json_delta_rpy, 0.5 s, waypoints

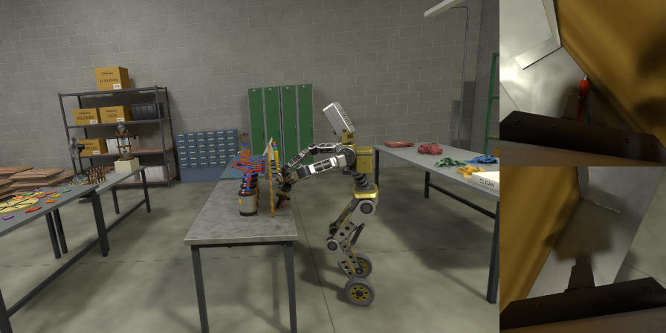R 629 -252 757, 41 -29 -86, -57 -82 0, 0. L 512 261 758, 32 48 -82, 84 -55 0, 15. Base. Camera -15 2178 1500, 35 -91 -21, -94 -34 -7

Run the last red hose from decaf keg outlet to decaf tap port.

{"right": {"position": {"x": -11.8, "y": -1.3, "z": 25.6}, "rotation": {"roll": 0.0, "pitch": 0.0, "yaw": -1.6}, "grip": 0.36}, "left": {"position": {"x": -0.3, "y": 0.1, "z": -0.7}, "rotation": {"roll": -0.1, "pitch": 0.1, "yaw": 0.0}, "grip": 0.00}}
